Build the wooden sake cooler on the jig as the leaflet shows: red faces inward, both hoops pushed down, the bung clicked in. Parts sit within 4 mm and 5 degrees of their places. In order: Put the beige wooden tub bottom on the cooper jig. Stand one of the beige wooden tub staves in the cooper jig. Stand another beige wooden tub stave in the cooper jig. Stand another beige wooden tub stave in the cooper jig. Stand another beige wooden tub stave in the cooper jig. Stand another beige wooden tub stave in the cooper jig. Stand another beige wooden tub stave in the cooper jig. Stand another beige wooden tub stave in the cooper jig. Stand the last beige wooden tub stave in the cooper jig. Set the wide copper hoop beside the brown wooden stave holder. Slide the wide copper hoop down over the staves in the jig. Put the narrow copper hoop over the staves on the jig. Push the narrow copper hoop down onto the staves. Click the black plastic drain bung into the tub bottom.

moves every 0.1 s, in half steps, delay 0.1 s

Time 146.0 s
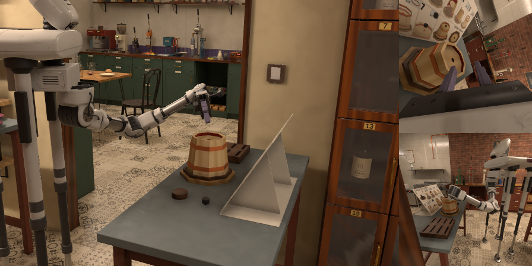C516 R510591620510530405473409469042e426618671

R504480410523496473500
R505496411524496474500
R509508412526496475500
R509518412527496478500
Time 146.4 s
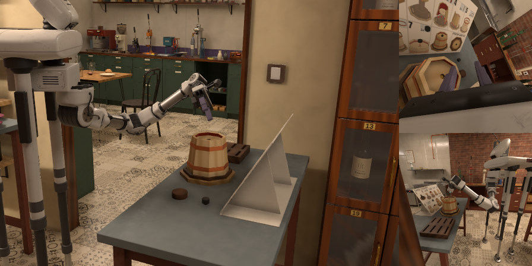C516 R511588603518542411459421454042e429616671

R508526414527496478500
R508536414529496479500
R510544415530496482500
R507550416531496482500
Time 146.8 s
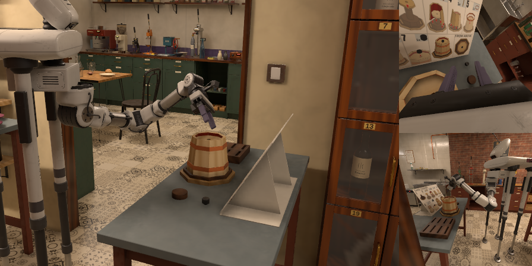C516 R513594584529556423449440438042e433611670

R504556417531496484500
R502560418530496486500e545474474
R499562419529496488500e551474466
R498564420530496490500e553474462
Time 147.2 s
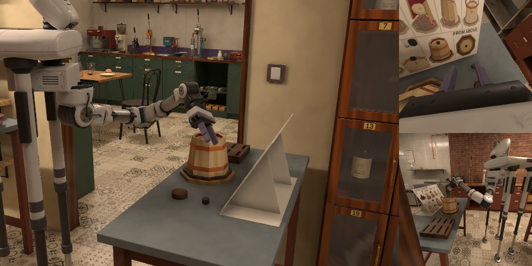C516 R514606566538569438445463425042e442605666

R495566423529498492500
R490572427527498491500
R486576435524498492500
R486582448522498496500
